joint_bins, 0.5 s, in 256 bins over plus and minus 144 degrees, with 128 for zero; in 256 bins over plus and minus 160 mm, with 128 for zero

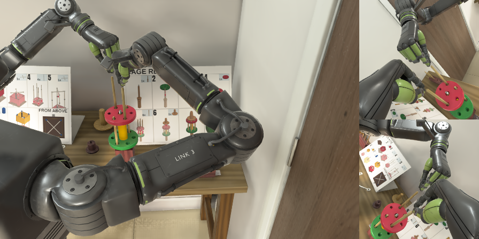R joints 94 44 -69 112 88 -59 15, 467 -39 361, 16 23 -96, 53 80 28, 0, tips 15 41 124, 17 52 126, 6 44 68, -9 41 60, -21 40 55. L joints 84 22 -50 68 112 -89 -48, 518 31 362, -4 -29 -96, 14 95 -29, 0, tips 15 -41 124, 17 -52 126, 6 -43 68, -10 -41 61, -21 -40 55. Torso joints 371. Base. Camera -232 -503 836, 74 30 -60, 38 -93 1

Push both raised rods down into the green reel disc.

127 130 128 130 127 129 128 0 128 128 128 128 128 128 128 128 128 127 128 128 128 128 128 127 129 127 130 129 129 128 0 128 128 128 128 128 128 128 128 128 128 128 128 128 128 128 128 128 128 128
